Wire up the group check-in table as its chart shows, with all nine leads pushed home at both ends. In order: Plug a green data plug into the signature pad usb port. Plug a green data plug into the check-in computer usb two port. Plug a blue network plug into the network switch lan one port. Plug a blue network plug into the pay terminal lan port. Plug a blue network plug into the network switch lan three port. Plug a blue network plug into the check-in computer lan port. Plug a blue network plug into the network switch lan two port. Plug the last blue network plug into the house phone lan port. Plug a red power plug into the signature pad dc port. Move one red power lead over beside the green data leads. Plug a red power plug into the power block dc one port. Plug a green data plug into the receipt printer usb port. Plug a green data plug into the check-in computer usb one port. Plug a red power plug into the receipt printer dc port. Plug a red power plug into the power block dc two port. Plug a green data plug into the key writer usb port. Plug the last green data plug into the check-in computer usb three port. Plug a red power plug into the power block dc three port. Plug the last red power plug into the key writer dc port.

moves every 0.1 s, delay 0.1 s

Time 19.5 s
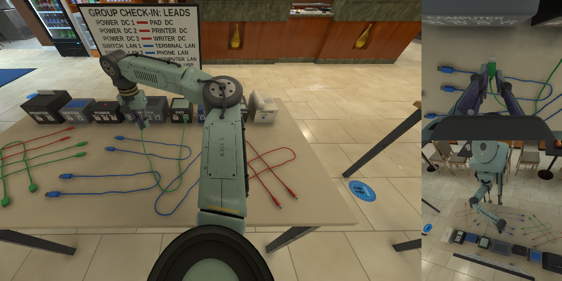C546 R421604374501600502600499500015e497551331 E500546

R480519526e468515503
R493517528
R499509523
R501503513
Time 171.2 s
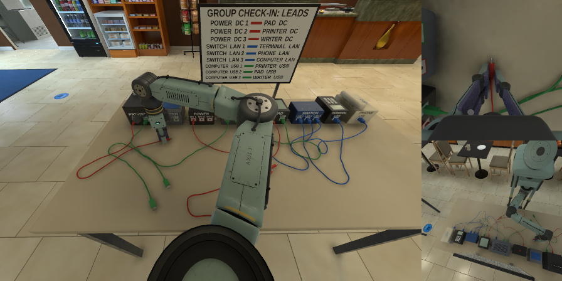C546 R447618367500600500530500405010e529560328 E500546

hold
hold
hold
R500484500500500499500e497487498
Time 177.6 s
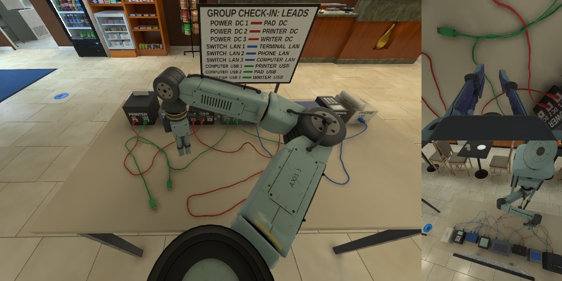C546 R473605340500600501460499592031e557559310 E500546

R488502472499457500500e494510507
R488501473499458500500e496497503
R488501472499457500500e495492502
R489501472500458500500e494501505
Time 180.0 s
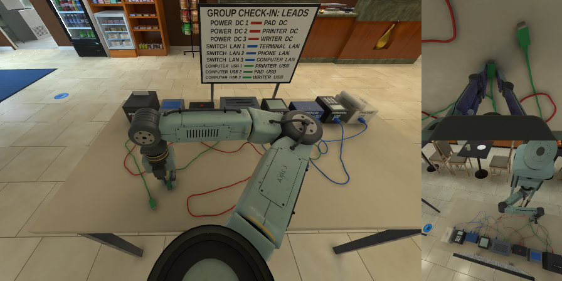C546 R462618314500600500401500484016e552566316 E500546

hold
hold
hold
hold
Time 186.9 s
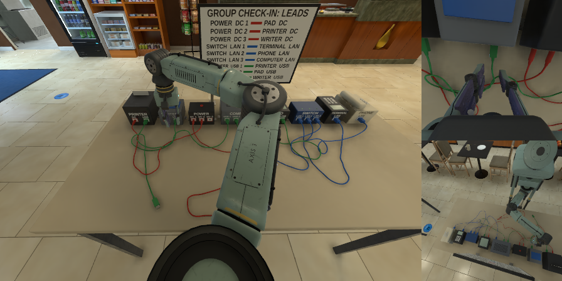C546 R457604377500600501599500514030e531550324 E500546

R499501466499457500500e514506496
R499502468499455500500e512506496
R498502467499455500500e511508497
R498502468499456499500e508509499
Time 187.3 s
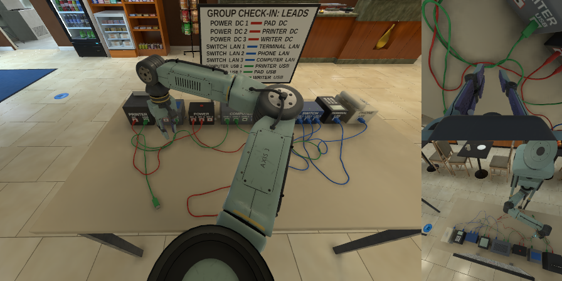C546 R457604359500600501566499575030e539553321 E500546

R498501468499455499500e507509499
R498501468499456500500e506509499
R498501468499456500500
R498501468499456500500
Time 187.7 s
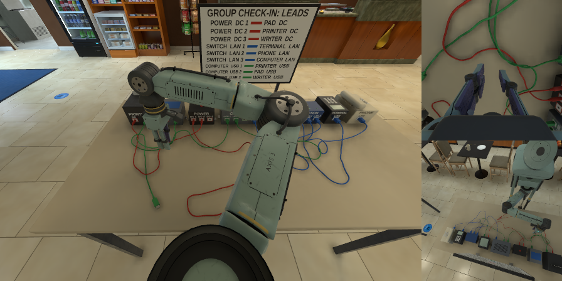C546 R455605345500600501503499600030e542557321 E500546

R498502468499456499500e502512502
R498502469500457499500e501507501
R498501468500457500500e503494497
R499501467499456500500e502493497
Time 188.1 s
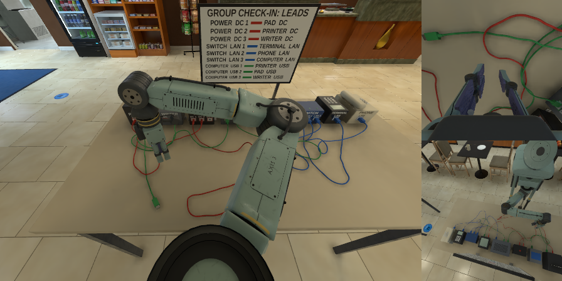C546 R454605331500600501440499580030e543559321 E500546

R499501469499457499500e499504502
R498502468499456500500e496510504
R498501469500457500500e498496500
R498501468500456500500e496495501
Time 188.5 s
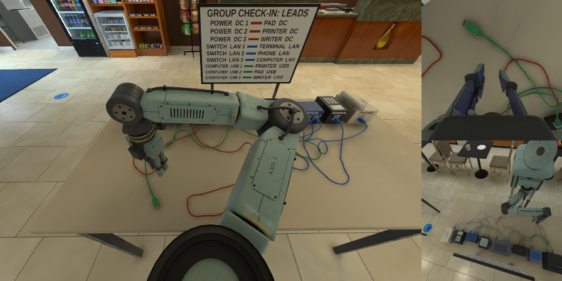C546 R454606316500600500403499526030e543559321 E500546

R498501469499457499500e492505506
R499501471499460499500e490511508
R499501476499467500500e492506505
R499501482499475500500e496495501
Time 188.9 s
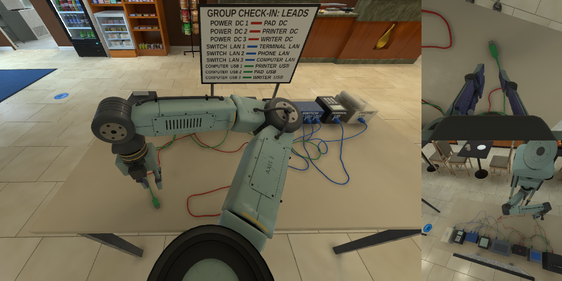C546 R453606305500600501405500470030e540561323 E500546

R499501488500484500500e498488498
R499500495500493500500
hold
hold
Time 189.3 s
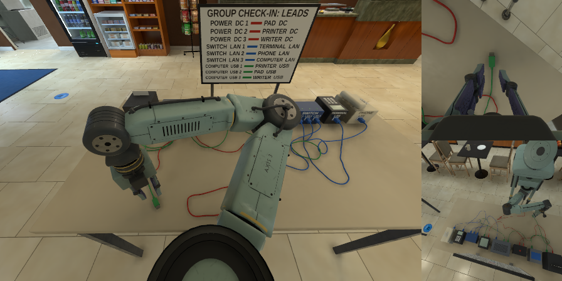C546 R452607299500600501416500446030e538558323 E500546

hold
R501514498500500500500
R501528497500499500500
R501529498
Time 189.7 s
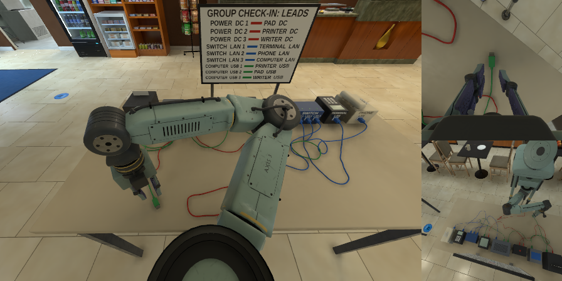C546 R453611299500600500416500445030e539562324 E500546

R501521499e502507500
R500511499
hold
R500500500
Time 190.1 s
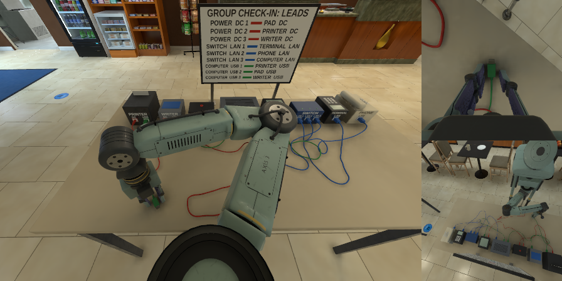C546 R453618298500600500417500445030e539564324 E500546

R500500500500500500470
hold
hold
hold
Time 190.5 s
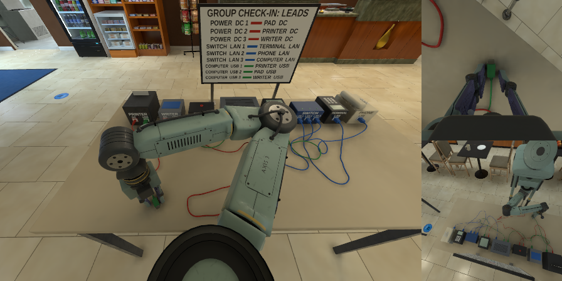C546 R453618298500600500417500445021e539564324 E500546

hold
hold
hold
hold
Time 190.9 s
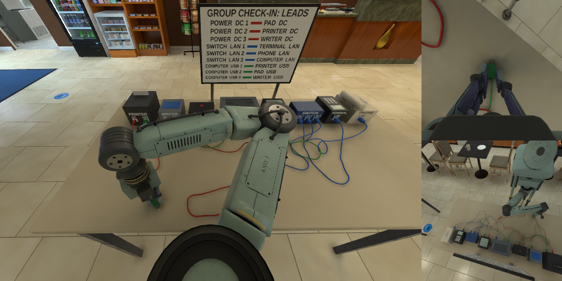C546 R453618298500600500417500445015e539564324 E500546

hold
hold
R500482500498500499500
R500463500
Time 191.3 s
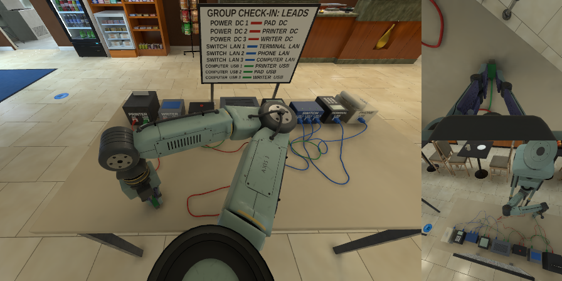C546 R453618298500600500417500445015e539564324 E500546

R500447502498502499500e497475496
R499438507499507499500e497466493
R499437518499518499500e500463489
R501444528500530500500e505465484
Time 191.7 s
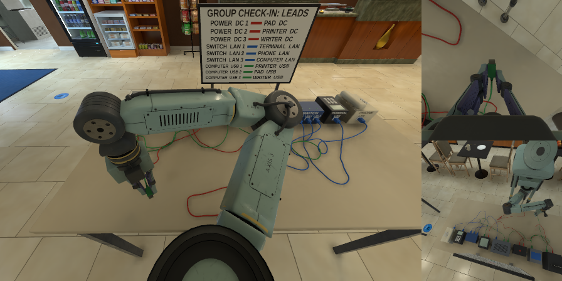C546 R453593301501600498412500452015e538550321 E500546

R512456532500538500500e517470477
R525467532500543500500e528476471
R535482529500545500500e534484468
R539492527500545500500e535488465
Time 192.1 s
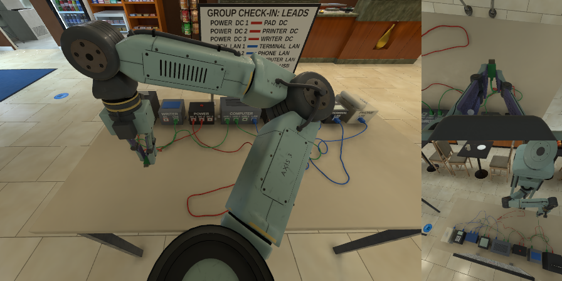C546 R460576314499600497400499510015e549539309 E500546

R540497526500544499500e533490464
R542499526500545499500e529491464
R542500526501545499500e525491464
R542500526501545499500e521499472
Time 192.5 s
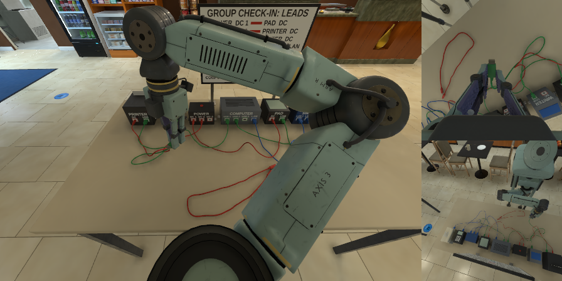C546 R476575324498600497423500564015e560537297 E500546

R541500526500544499500e518506480
R541500526500544500500e514500478
R541500525501544500500
R542501525501544499500e510502484
